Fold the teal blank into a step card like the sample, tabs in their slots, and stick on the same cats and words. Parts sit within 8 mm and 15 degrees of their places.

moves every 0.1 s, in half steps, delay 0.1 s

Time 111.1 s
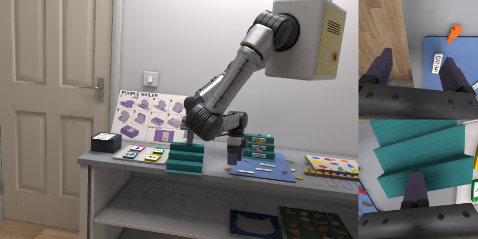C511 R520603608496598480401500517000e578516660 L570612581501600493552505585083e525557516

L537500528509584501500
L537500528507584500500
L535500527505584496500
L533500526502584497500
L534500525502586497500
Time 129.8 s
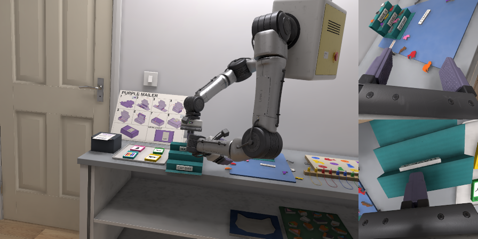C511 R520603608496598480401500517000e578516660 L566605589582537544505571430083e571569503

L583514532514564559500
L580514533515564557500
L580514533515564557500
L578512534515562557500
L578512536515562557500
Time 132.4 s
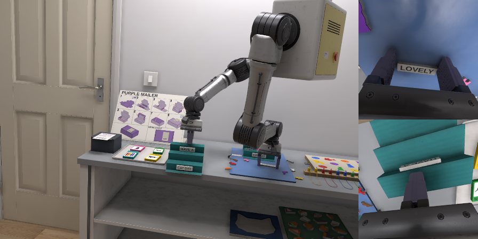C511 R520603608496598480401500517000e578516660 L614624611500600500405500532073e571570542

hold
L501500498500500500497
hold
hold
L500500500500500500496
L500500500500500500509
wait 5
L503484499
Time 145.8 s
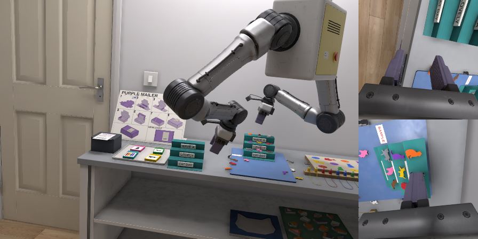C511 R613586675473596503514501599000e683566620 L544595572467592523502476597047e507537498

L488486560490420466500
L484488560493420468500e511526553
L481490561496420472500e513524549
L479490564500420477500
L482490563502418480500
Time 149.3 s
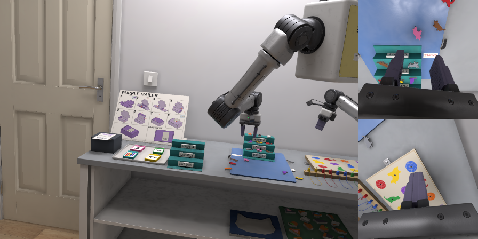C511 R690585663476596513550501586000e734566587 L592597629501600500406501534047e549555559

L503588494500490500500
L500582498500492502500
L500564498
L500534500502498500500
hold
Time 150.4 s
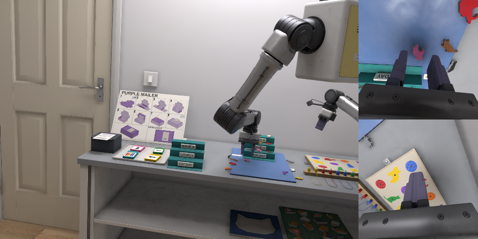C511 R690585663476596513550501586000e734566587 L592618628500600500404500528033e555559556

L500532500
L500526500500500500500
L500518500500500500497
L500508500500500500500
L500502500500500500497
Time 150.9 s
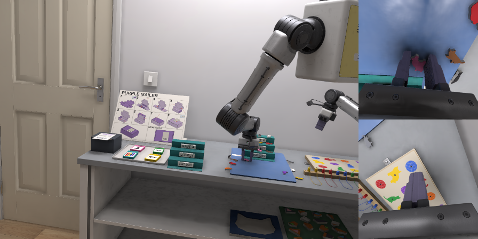C511 R690585663476596513550501586000e734566587 L592624628500600500404500527027e557560556

hold
hold
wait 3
L500484500
L500468500
L493450495
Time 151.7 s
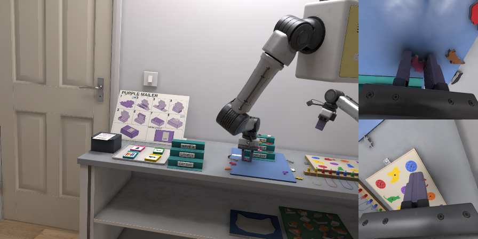C511 R690585663476596513550501586000e734566587 L592623628500600500404500527025e557560556

L484446484
L456460455500494500500
L431480430500490500500
L417492414500488500500
L417496414502488498500
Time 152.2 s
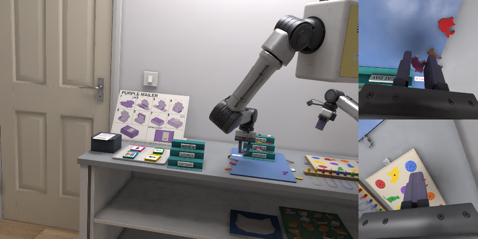C511 R690585663476596513550501586000e734566587 L584613620500600500403500524025e548557546

L417496415502488498500
L415496415500488500500e444444413
L415496415500488500500e447438420
L417496419502488500500
L409496429502488500500
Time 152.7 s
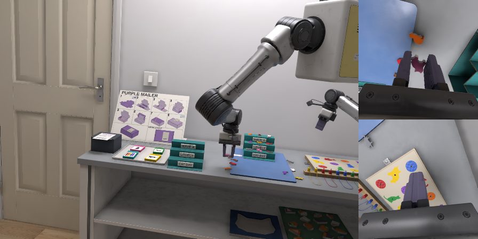C511 R690585663476596513550501586000e734566587 L559611595500600502401500512025e531540518

L401496445500488500500
L390496480500488500500
L387496512502486500500
L390496537502486500500
L398498548502488500500
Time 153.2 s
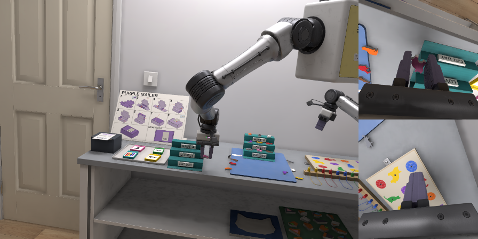C511 R690585663476596513550501586000e734566587 L535610587500600503400500501025e524529512

L423512542500492500500
L452524527500496500500
L480520511500498500500
L493508503
hold
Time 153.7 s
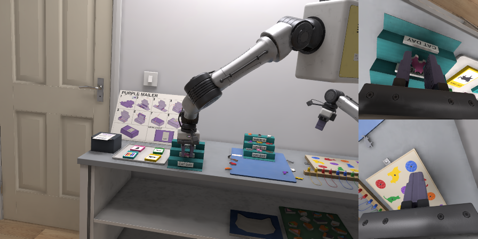C511 R690585663476596513550501586000e734566587 L517613595501600504400501494025e523532520

hold
L501508504502500500500
L501514506502502500500
L499518506
L497516506
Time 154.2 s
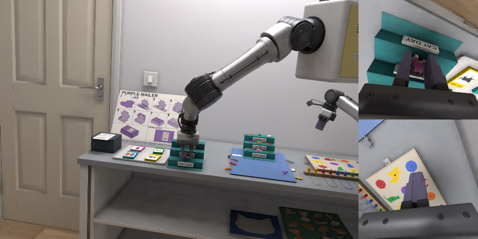C511 R690585663476596513550501586000e734566587 L517615596500600504400501495025e524533521

L499516504
L500512502
L500508500
hold
hold
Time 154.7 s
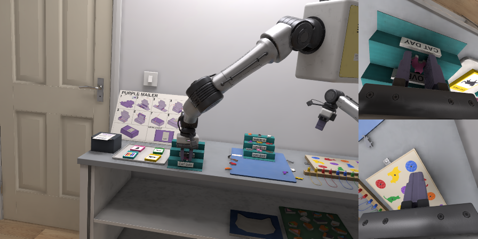C511 R690585663476596513550501586000e734566587 L517618597500600505400501495025e525535523

hold
L500502498500500500505
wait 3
L500500500
hold
L500490500
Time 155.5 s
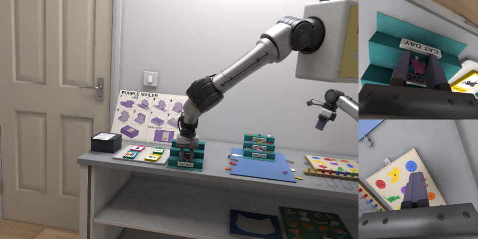C511 R690585663476596513550501586000e734566587 L517618597500600505400501495030e525535523

L500476498
L503460496500498500519
L511448492500494500500
L531452482500474500500
L557474470500442500500
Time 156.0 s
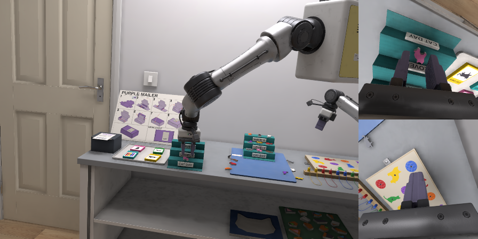C511 R690585663476596513550501586000e734566587 L518609596500600505400500491030e523531519

L578494461498418500500
L588500462498410498500
L586500478500410498500
L585502500500412498500
L581502528498412498500
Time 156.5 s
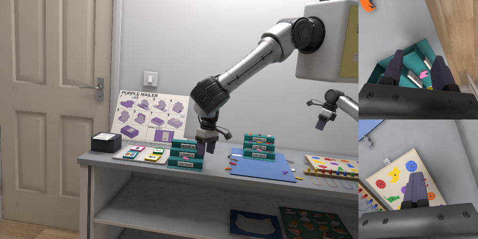C511 R690585663476596513550501586000e734566587 L539607588497600503433501426049e528534510

L569502554498410498500
L556500573500410500500
L547500579500412500500e571572571
L545500581500412498500
L543500581500410498500
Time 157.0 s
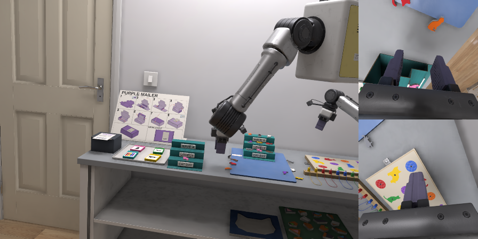C511 R690585663476596513550501586000e734566587 L555607604498600500507501400049e546554521

L547502579500410498500
L552504578500412498500
L557510569502412498500e591534570
L567518558502412500500e597528558
L563528541502424500500e589520543
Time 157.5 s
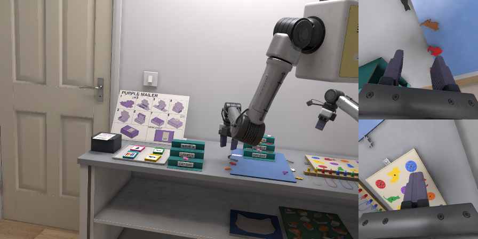C511 R690585663476596513550501586000e734566587 L571609625500600500583500444049e575569544

L549538527502448500500
L524534514500472500500
L507518505500488500500
hold
hold
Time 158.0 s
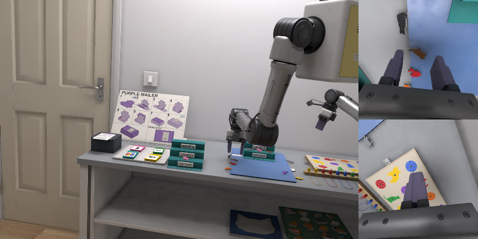C511 R690585663476596513550501586000e734566587 L578616629500600500595500468049e585570548

hold
hold
L500514498500502500497
L499528496500502500496
L499534496
L500532498500500500497
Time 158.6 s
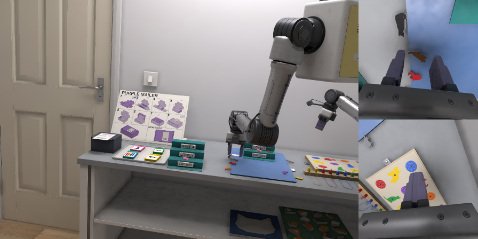C511 R690585663476596513550501586000e734566587 L577619629500600500594500467045e585570548

L500526500
L500518500500500500497
hold
L500502500500500500497
hold
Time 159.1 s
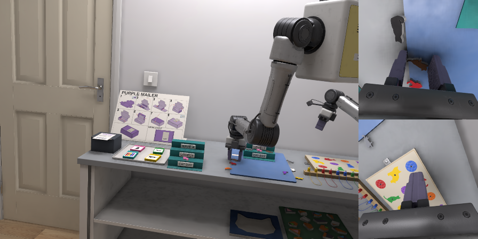C511 R690585663476596513550501586000e734566587 L577624629500600500594500467037e586570548

hold
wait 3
L500484500
L500468500500502500500
L497452495500504500500e485498492
L490448486500512500500
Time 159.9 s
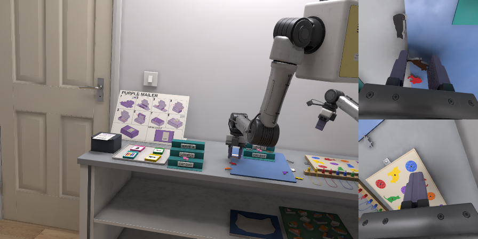C511 R690585663476596513550501586000e734566587 L577618628500600500594500466037e584570547

L476460472500540500500
L467480459498568500500
L460492452498582502500e414480453
L458496452498586502500
L458496452498586500500
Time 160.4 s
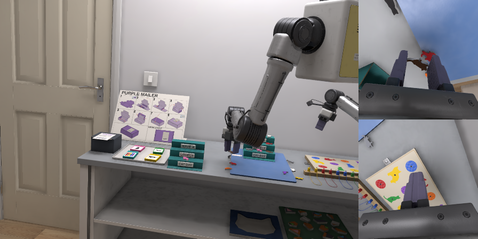C511 R690585663476596513550501586000e734566587 L570612619499600500566500425037e571568539

L460496452500586500500
L458496452500584500500
L458498452500584502500e419452458
L458496452500586502500
L458496452500586502500
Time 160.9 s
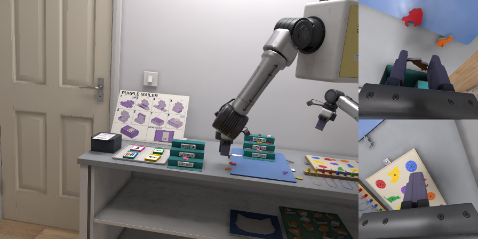C511 R690585663476596513550501586000e734566587 L558611605497600501485500401037e546555525

L458496454500584500500
L458496458500584500500
L450496465500586500500
L445496472500586502500
L440498483500586502500
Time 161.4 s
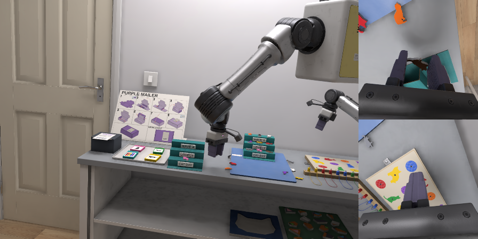C511 R690585663476596513550501586000e734566587 L546610595498600503420500441037e530539517

L438498493500584500500
L439496501502584500500
L441498506502582500500
L455512506500564500500
L471524504500540500500
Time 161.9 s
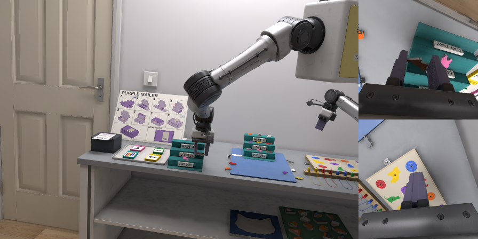C511 R690585663476596513550501586000e734566587 L531610595500600505400500504037e523530518

L488520502500518500500
hold
hold
hold
L502508502500502500500
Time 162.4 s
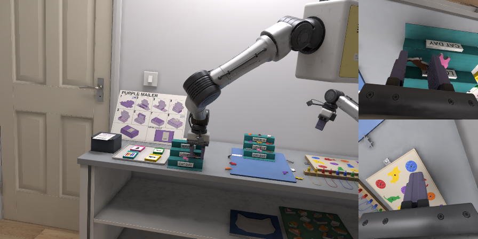C511 R690585663476596513550501586000e734566587 L529613595500600505401500516037e522530520

L501514506
L501518506500502500500
L499516506
L500516502
L500512502
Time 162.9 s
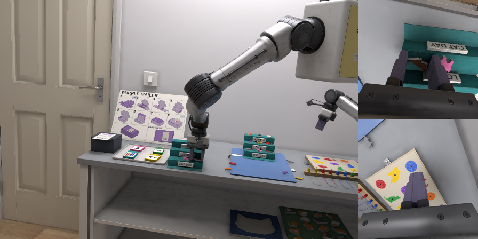C511 R690585663476596513550501586000e734566587 L529617596500600505402500518037e524533522

L500508500
hold
hold
hold
L500502500500500500505
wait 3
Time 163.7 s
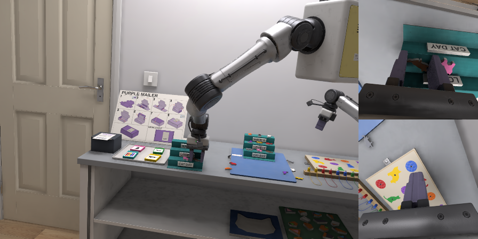C511 R690585663476596513550501586000e734566587 L529618596501600505402500518037e524533522

hold
hold
L500494498500496500500
L500488498500490500500
L488486500500488500500
L465490505
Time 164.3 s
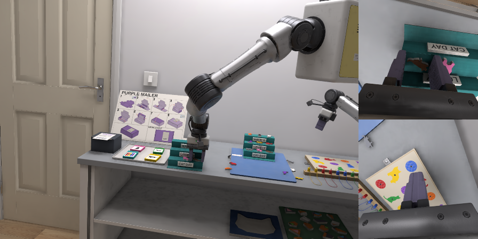C511 R690585663476596513550501586000e734566587 L529617596500600505401500513042e524533522

L461498507
L477504503
L498510500
L502510500
L500508500
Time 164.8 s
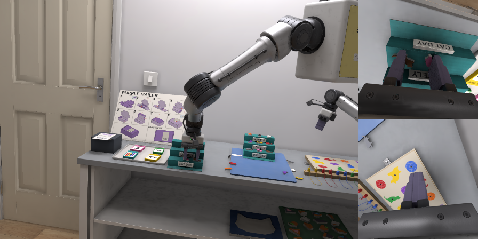C511 R690585663476596513550501586000e734566587 L523617597500600505401500511042e523532523

hold
hold
L500492500
L502474498500500500504
L507452497
L517440492502506500500
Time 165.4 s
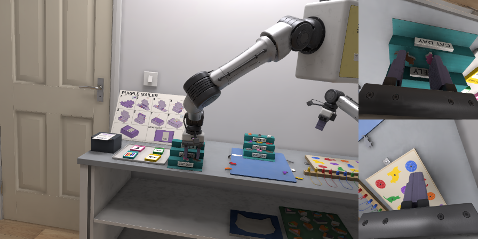C511 R690585663476596513550501586000e734566587 L523612597500600505401500511042e522530521

L548440489506526499500
L583446484508546497500
L605452487511554495500
L607456499511556493500
L594466532509558493500
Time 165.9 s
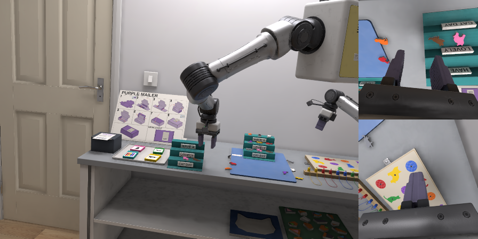C511 R690585663476596513550501586000e734566587 L541599594505599511410500543046e519523516

L580474566509558493500
L557486597507556491500
L537494608508556489500
L526498613506556489500
L527504611505558491500
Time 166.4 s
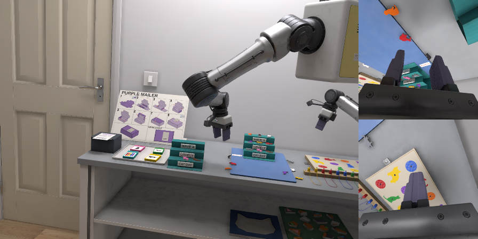C511 R690585663476596513550501586000e734566587 L558594617521597511448501585046e522533537

L533522606506558489500
L539544592504556488500
L544566571502556488500
L547580553501554490500
L540578532501540492500
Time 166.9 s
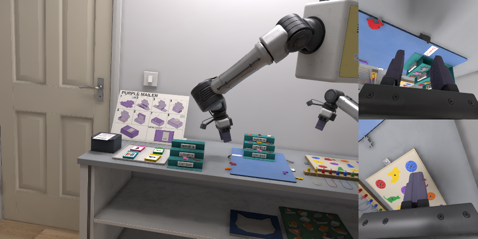C511 R690585663476596513550501586000e734566587 L568605639533594501492502600046e531540559

L530564516501524496500
L513538506500512498500
L504514503502504500500
hold
hold
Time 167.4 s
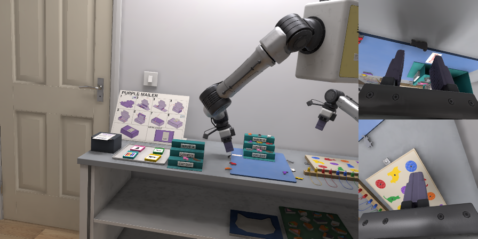C511 R690585663476596513550501586000e734566587 L573616642536593496509501600046e540545569

hold
hold
L506512499497502495497
L512524498493506491496
L516530498495506489500
L514528498497504492500
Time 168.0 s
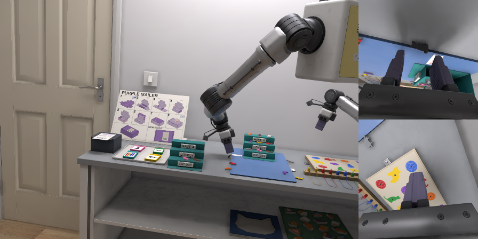C511 R690585663476596513550501586000e734566587 L574619642538592493511503599046e542546571

L511522495
L508516497498502500497
hold
L502502500500500500497
hold
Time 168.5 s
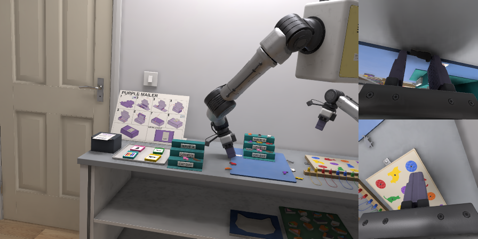C511 R690585663476596513550501586000e734566587 L577624642542590490513505599036e545548573

L500500500500500500497
hold
hold
hold
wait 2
L492486501
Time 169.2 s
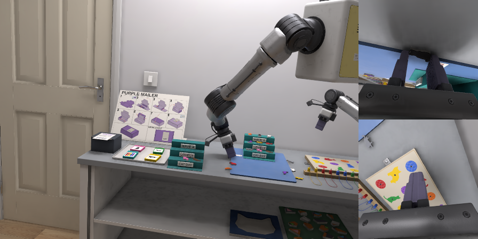C511 R690585663476596513550501586000e734566587 L577624642542590490513504599034e546548573

L485470504
L475454509500498500500e470476496
L468446514500490502500
L460446525501462506500
L455454534501432508500
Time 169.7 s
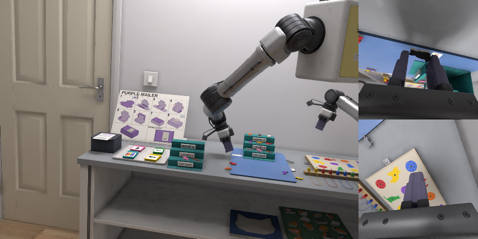C511 R690585663476596513550501586000e734566587 L572615643541591492510504599034e540544572

L452460538499416510500
L450462541498412512500
L450462541496412512500
L448462537495414509500
L441462528493414509500
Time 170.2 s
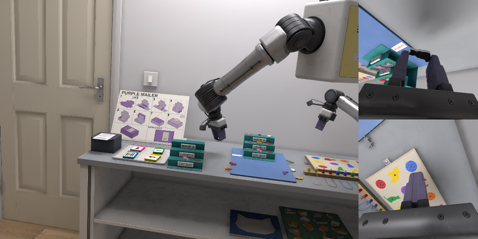C511 R690585663476596513550501586000e734566587 L558603654526595518436503577034e535541567

L437464515491414507500
L436472495491412507500
L437480477489412505500
L441488459488412502500
L447494450488414500500
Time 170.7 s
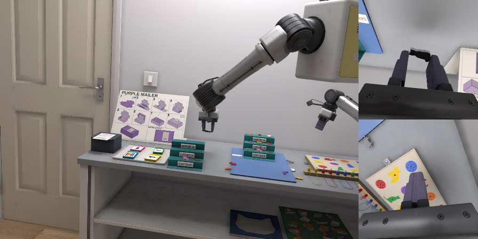C511 R690585663476596513550501586000e734566587 L543595655505597523401502515034e533540564

L452500443488414500500
L454500441488414498500
L456500441490412497500e495504465
L454500441491412495500
L456502441491414493500
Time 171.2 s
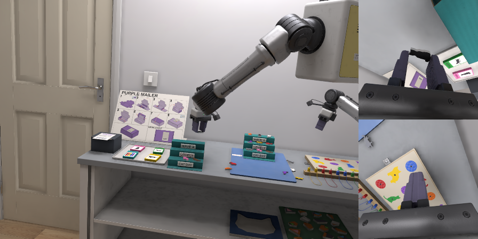C511 R690585663476596513550501586000e734566587 L530594640493599511420500440034e532542554

L458500441493414491500
L460500442493414489500
L461502444495418489500
L468516457497436493500
L480526471499460496500
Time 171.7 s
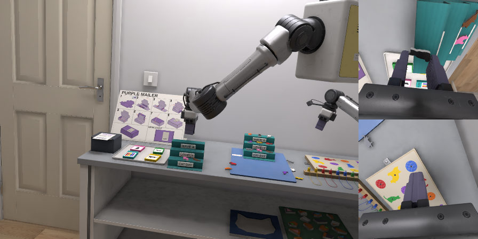C511 R690585663476596513550501586000e734566587 L518595624498600499492499400034e533545543

L492520487500482498500
L497508495
hold
L500500502500500500500
hold
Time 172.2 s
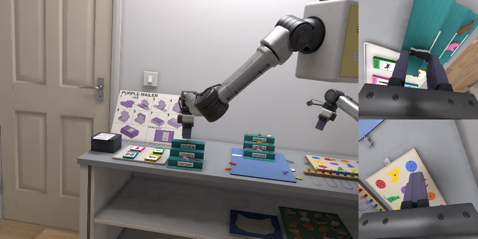C511 R690585663476596513550501586000e734566587 L516598621500600499505499400034e533546542

L499506504498498500500
L497514506
L497518506500498500500
L498518502500498500500
L498518500
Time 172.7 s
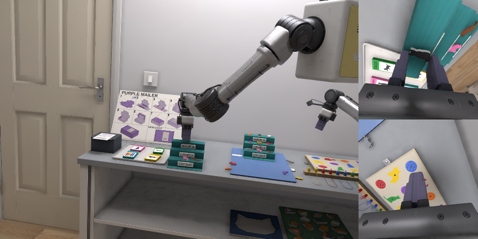C511 R690585663476596513550501586000e734566587 L515601622500600498506498400034e534547544

L500514500
hold
hold
hold
L500502500500500500505
